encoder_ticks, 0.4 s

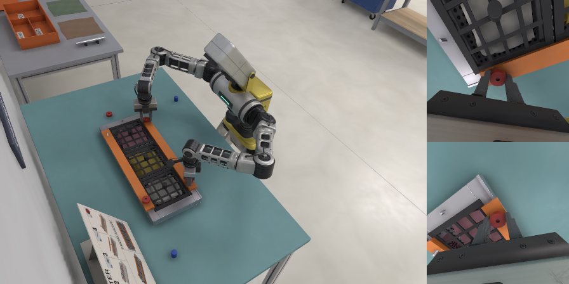R joints 97 51 -92 105 95 -92 163, 436 -221 73, 0 0 -100, -94 33 0, 32. L joints 107 51 -105 106 -80 86 -162, 434 225 73, 0 0 -100, -57 -82 0, 32. Torso joints 353. Base. Camera 913 960 1267, -43 -54 -73, -84 54 9
3149,2631,1000,3245,3128,1002,3906,32,3267,2629,849,3251,1135,3021,207,32,353,0,0,2048

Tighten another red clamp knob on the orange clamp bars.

3149,2632,1000,3245,3128,1002,3935,20,3266,2629,851,3251,1134,3022,182,20,353,0,0,2048
